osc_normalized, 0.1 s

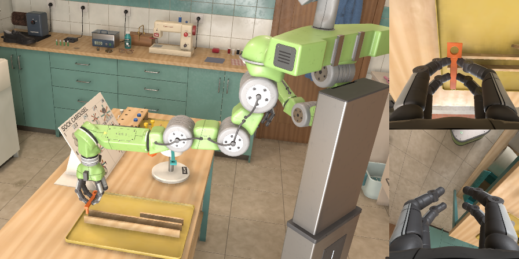R 448 -299 1053, 0 0 -100, 26 97 0, 34, tips 18 -25 146, 18 25 146, -18 25 146, -18 -24 147. L 475 554 951, 0 0 -100, -75 -66 0, 7, tips 18 11 145, 18 -12 146, -18 -13 145, -18 11 145. Base. Camera -637 1083 1809, 67 -60 -43, -64 -76 7

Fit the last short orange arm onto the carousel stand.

[0.002, 0.003, 0.000, 0.000, 0.000, 0.000, 0.46, 0.000, 0.000, 0.000, 0.000, 0.000, 0.000, 0.000, 0.000, 0.000, 0.000, 0.000, 0.000, 0.006, -0.024, 0.004, -0.001, 0.001, -0.021, 1.00, 0.000, 0.000, 0.000, 0.000, 0.000, 0.000, 0.000, 0.000, 0.000, 0.000, 0.000, 0.000, 0.000, 0.000, 0.000]
